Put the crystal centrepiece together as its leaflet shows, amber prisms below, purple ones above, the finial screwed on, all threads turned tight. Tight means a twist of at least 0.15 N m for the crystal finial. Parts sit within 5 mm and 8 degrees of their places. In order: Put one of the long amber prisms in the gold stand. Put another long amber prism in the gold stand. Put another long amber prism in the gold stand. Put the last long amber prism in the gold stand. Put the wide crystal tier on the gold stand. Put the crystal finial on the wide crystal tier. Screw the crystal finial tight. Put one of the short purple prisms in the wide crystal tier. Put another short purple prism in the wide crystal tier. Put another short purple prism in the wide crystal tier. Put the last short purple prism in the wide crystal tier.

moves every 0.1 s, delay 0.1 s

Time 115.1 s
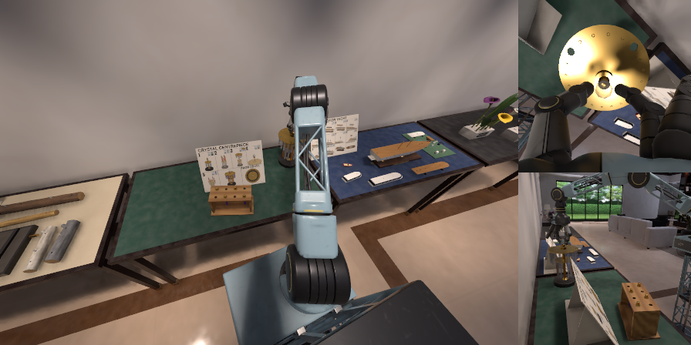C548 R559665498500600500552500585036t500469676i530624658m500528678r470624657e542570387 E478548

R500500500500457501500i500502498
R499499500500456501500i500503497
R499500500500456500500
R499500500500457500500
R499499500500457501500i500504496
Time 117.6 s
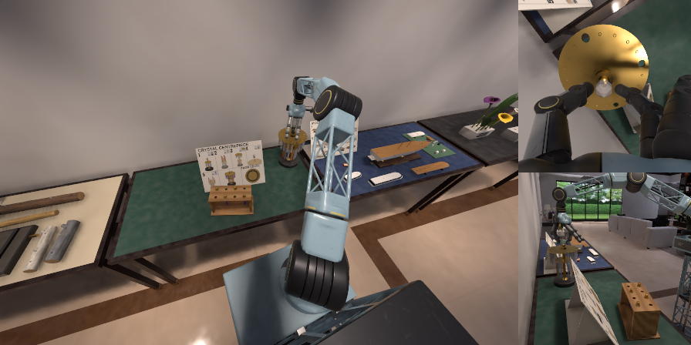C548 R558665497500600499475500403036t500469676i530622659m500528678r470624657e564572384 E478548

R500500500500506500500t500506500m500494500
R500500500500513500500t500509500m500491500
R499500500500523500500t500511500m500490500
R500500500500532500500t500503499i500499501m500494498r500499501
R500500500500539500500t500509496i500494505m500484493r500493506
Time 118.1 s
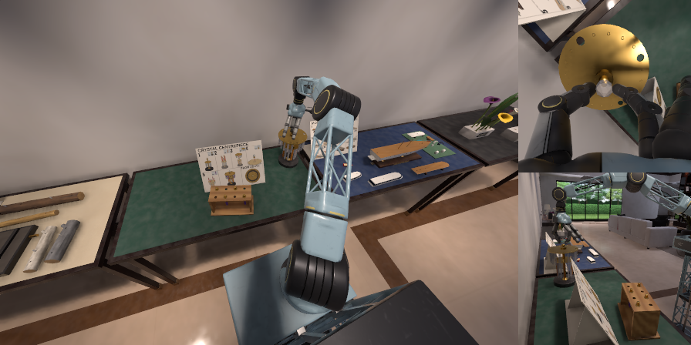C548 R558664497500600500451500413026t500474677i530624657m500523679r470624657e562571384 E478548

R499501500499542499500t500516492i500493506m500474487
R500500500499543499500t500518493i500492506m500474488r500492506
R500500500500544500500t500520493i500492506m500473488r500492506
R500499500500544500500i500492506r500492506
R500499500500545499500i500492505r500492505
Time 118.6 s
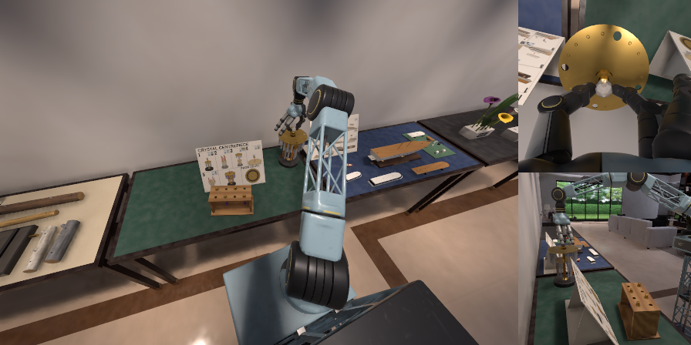C548 R558665498500600500403500474023t500475675i530614665m500521677r470614665e556570385 E478548

R500500500499545499500i500492505r500492505
R500500500500545500500i500492505r500492505
R500500500500545500500i500492505r500492505
R500500499500545499500t500519493i500492505r500492505
R500500500499545499500
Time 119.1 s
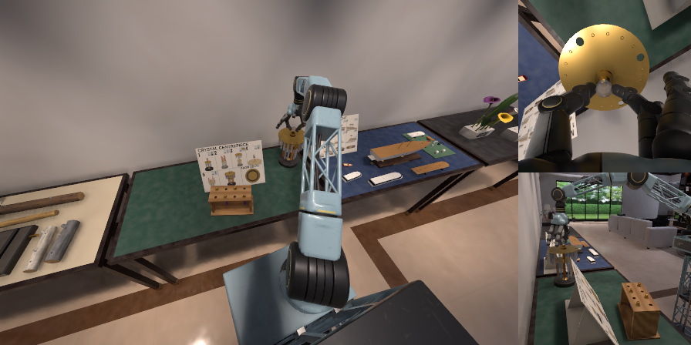C548 R558665498500600500417500555023t500475675i530602673m500521677r470602673e550570386 E478548

R500500500500545500500
R500500500500546500500
R500500500500546499500
R500500500499545499500
R500500500500545500500
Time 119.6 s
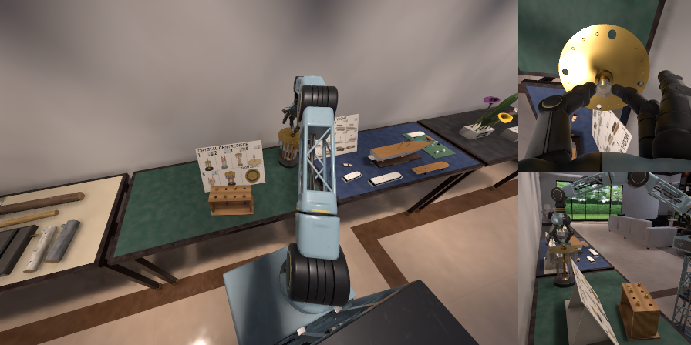C548 R559665498500600500486500599023t500475675i530598675m500521677r470598676e545570386 E478548

R500500500500545500500
R500500500500545499500
R500501500499545499500
R500501500499546499500
R500501500500545500500
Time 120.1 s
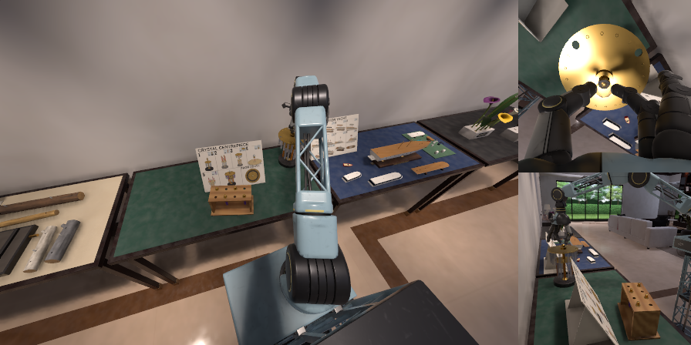C548 R559665497500600499565500576023t500475675i530598675m500521677r470598676e539570387 E478548

R500501500500544500500
R500501500500544499500
R500501500499544499500
R500501500500543499500
R501501500500543500500
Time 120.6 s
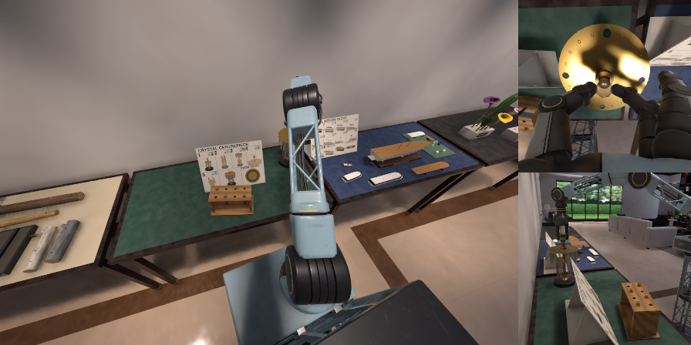C548 R559665497500600499599500512023t500475675i530598675m500521677r470598676e535570387 E478548

R501501500500544500500
R501501500499544499500
R501501500499543499500
R501501500500543499500
R501501500500543499500
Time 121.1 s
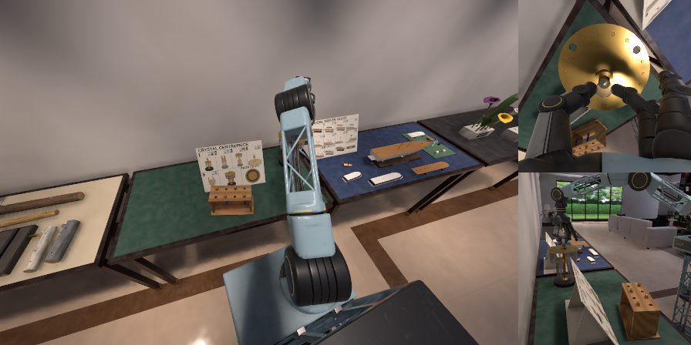C548 R558665497500600499572500430023t500475675i530598675m500521677r470598676e529572388 E478548

R501501500499544499500
R501501500499541500500
R502501500500537500500
R502501500500527499500
hold
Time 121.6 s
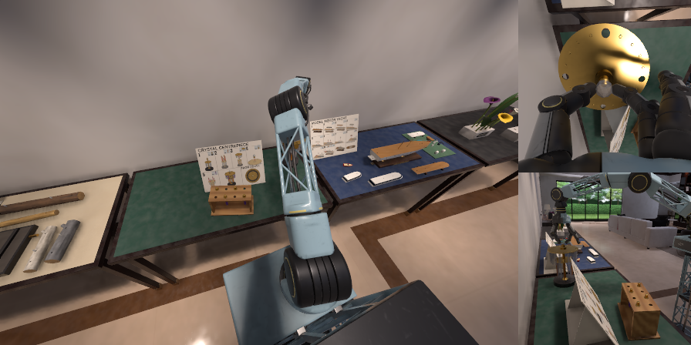C548 R558665497500600500506500400023t500475675i530598675m500521677r470598676e524575389 E478548

hold
R502501499500500500500
hold
hold
R502501499499499500500t500510497m500486496
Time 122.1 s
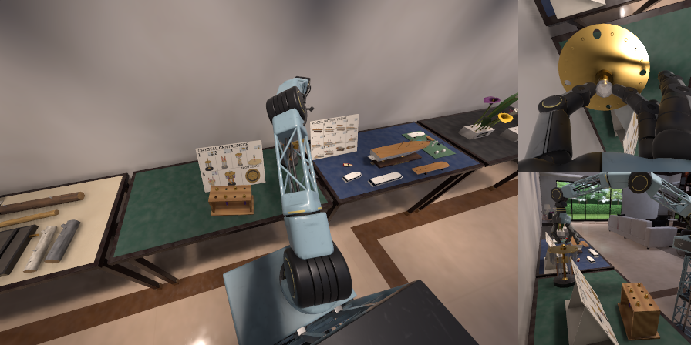C548 R558665497500600500499500400023t500475675i530598675m500521677r470598676e524575389 E478548

R502501499499498500500t500501500m500499500
R502501499500496500500t500499500m500501500
R502501499500493500500
R502501499500484500500t500499500
R501501500500473500500m500501500
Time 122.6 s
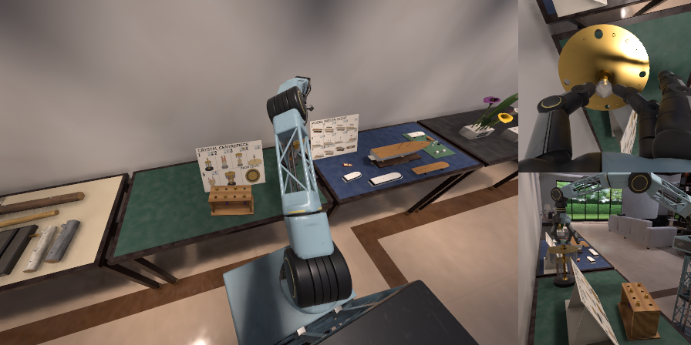C548 R558665497500600500508500400028t500472676i530598675m500523678r470598676e525574389 E478548

R501501499500464500500t500497500m500503500
R500500500500459501500t500497499m500503499
R500500500500456501500t500497499
R501499500500456501500i500503498m500502500r500503498
R501499500500456500500t500500501i500515491m500502501r500514491
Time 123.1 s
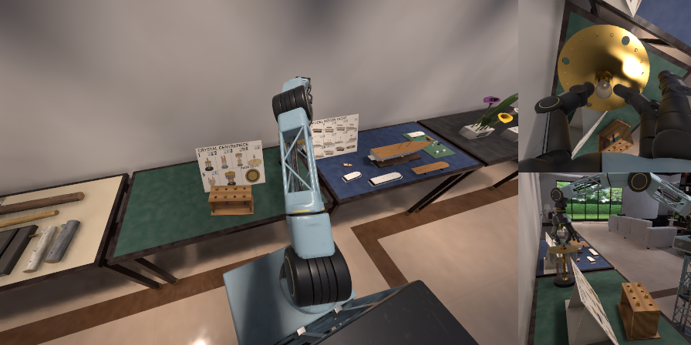C548 R558665497500600499571499430034t500469675i530598675m500526677r470598676e530573388 E478548

R500499500500456501500t500500501i500516490r500516490
R500500500500457501500i500516489r500516489
R500500500501457501500i500513490m500501500r500514489
R499500500501456501500i500510492r500511491
R500499500500456500500i500507494
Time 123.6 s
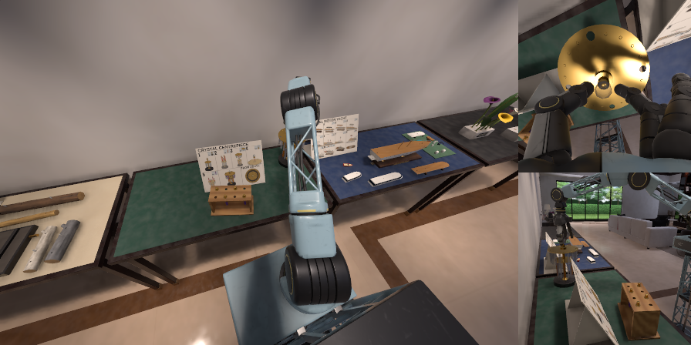C548 R558665497500600499600500495036t500469676i530617663m500528678r470617663e534571387 E478548

R500499501500456500500i500504497r500504497
R500500501500457501500
R500500500500457501500i500501499
R500499500500456501500
R500499501500456501500
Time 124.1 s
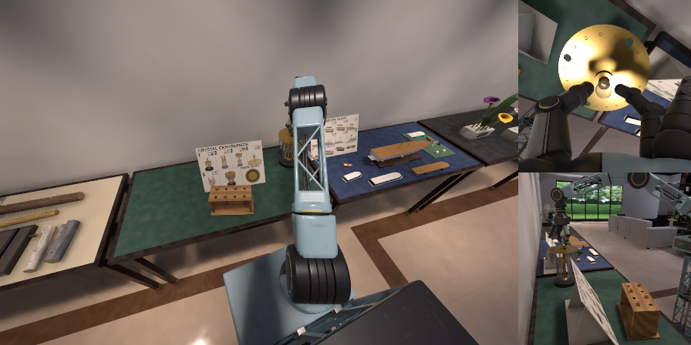C548 R558665498500600499566500576036t500469676i530624657m500528678r470624657e541570387 E478548

R499499501501457501500
R499500500501457501500
R499499500500456500500
R499500500500456500500
R499501500500457501500
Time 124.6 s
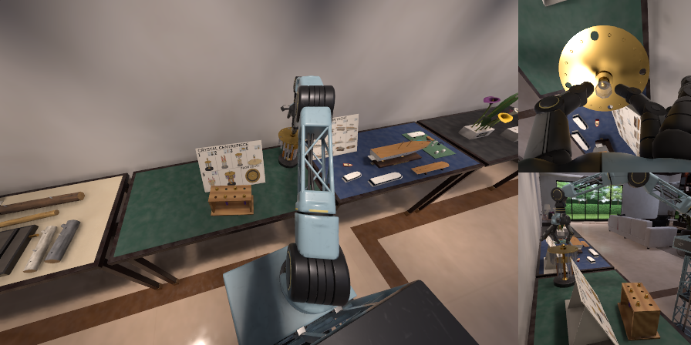C548 R558665498500600500498500600036t500469676i530625657m500528678r470624657e545570386 E478548

R500500500500457501500
R500499500500457500500
R499500500500456500500
R498500499500456501500
R500499499500457501500
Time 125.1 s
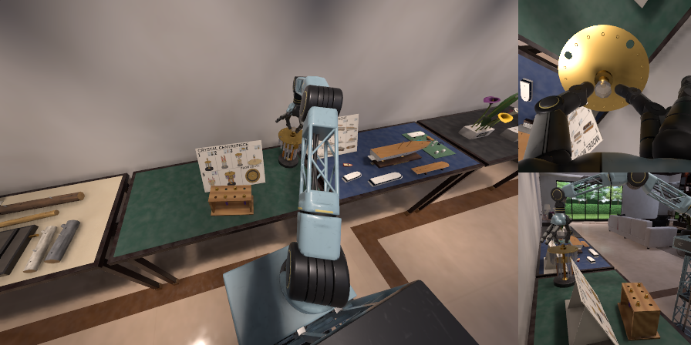C548 R558665498500600499425501567036t500469676i530625657m500528678r470624657e550570386 E478548

R500499500501457501500
R499500500501456500500
R499500499500456500500
R499499499500457500500
R500500499500457501500
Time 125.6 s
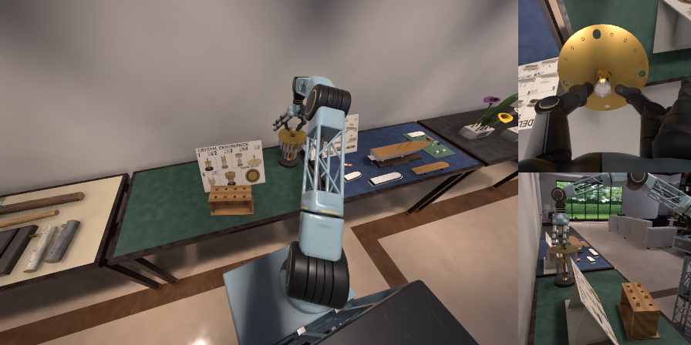C548 R558665497500600499401500483036t500469676i530625657m500528678r470624657e557570385 E478548

R500500499500456501500
R501500499500456501500
R500500500500457500500
R500500500501459500500
R500500499500463501500
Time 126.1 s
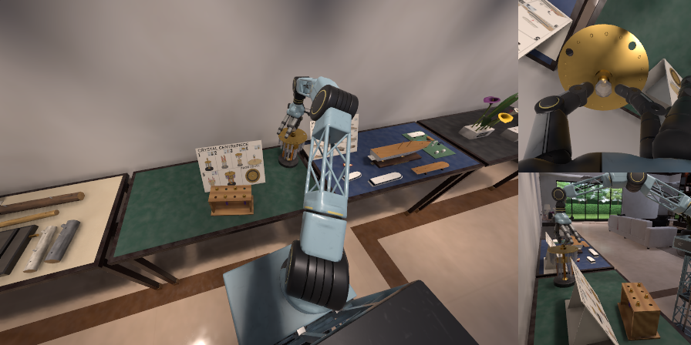C548 R558665497500600499445500417036t500469676i530625657m500528678r470624657e562572385 E478548

R500500499500472501500
R500500500500486500500
hold
hold
hold
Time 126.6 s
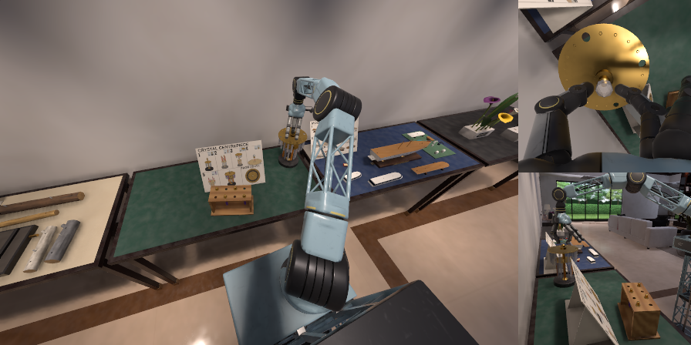C548 R558665497500600499475499403036t500469676i530625657m500528678r470624657e564572385 E478548

R500500500500505500500t500504500m500498500
R500500500500510500500t500507500m500494500
R500500500500519500500t500510500m500491500
R500500500500528500500t500511500m500489500
R500500500500537500500t500504498i500499501m500496498r500499501
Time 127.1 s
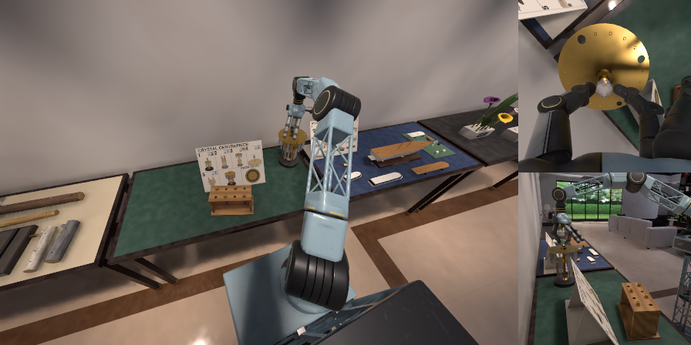C548 R558665497500600499460499408027t500473676i530625657m500524678r470624657e563572385 E478548

R499500499500542499500t500510495i500494505m500486493r500493506
R499501499499543499500t500517492i500493506m500476488
R500500499499544500500t500519492i500492506m500475489r500492506
R500499499500544500500t500520492i500492506m500475489r500492506
R500499499500545499500i500492506m500475490r500492506
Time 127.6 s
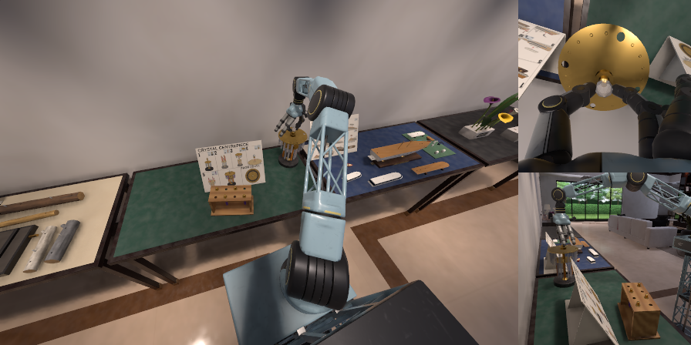C548 R558665497500600499409500460023t500475676i530618662m500521677r470618663e558571385 E478548

R499499499500545499500i500492505r500492505
R499499499499546500500i500492505r500492505
R499499499500546500500i500492505r500492505
R499500499500546499500i500492505r500492505
R499500499500546499500i500492505r500492505
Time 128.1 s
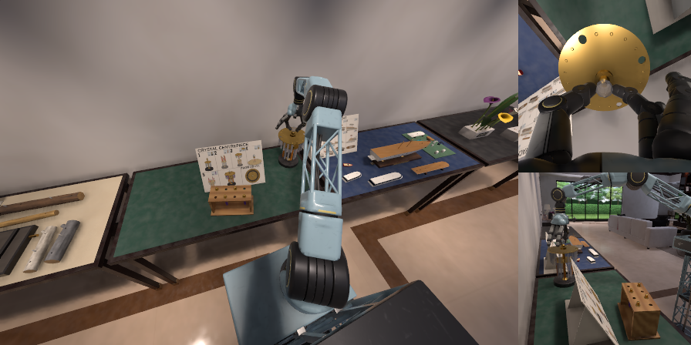C548 R558665498500600500413500549023t500475675i530605671m500521677r470605671e551570385 E478548

R499500500499545500500i500492504r500494503
R499500499499545500500
R499500499500546499500
R499500500500546499500i500497501r500498501
R499500500500546500500
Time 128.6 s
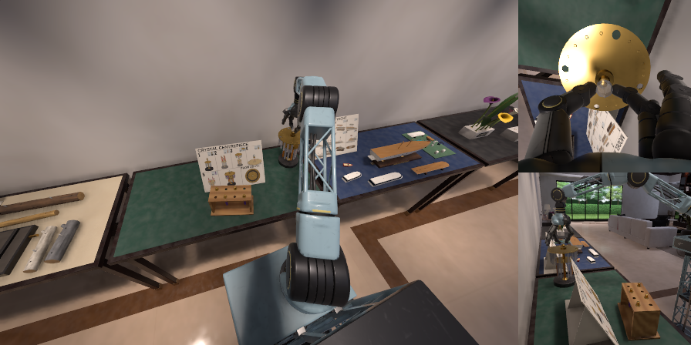C548 R559665498500600500479500598023t500475675i530596676m500521677r470597675e546569386 E478548

R499500500499545500500
R499500500499545499500
R499500500499546499500
R499500500500546500500
R499500501500545500500
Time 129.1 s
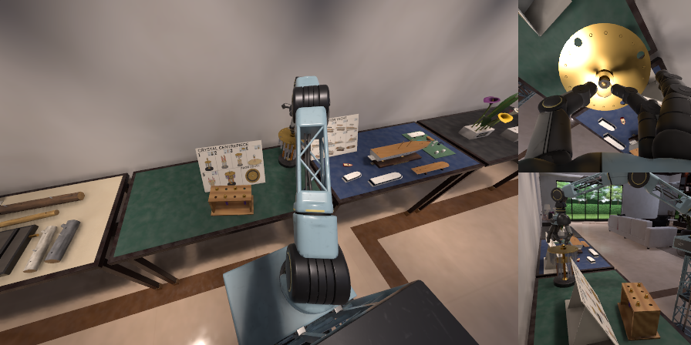C548 R559665497500600499559501580023t500475675i530594676m500521677r470596676e540570387 E478548

R499500501500545499500
R499500501499544499500
R499500501500544500500
R500501501500544500500
R500501501500544499500
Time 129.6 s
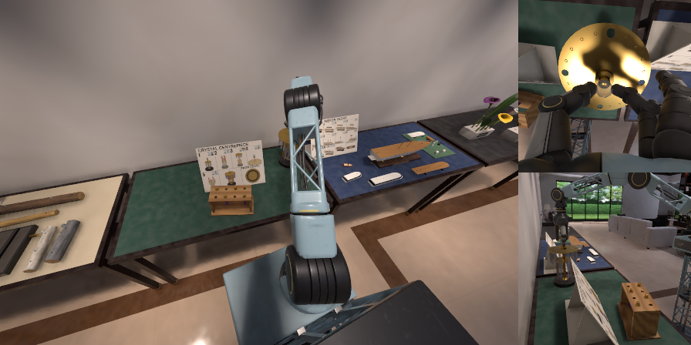C548 R559665497500600500599500511023t500475675i530594676m500521677r470596676e534571387 E478548

R500501501500544499500
R500501501500544500500
R501501501500543500500
R501501501499543499500
R501501501499544499500
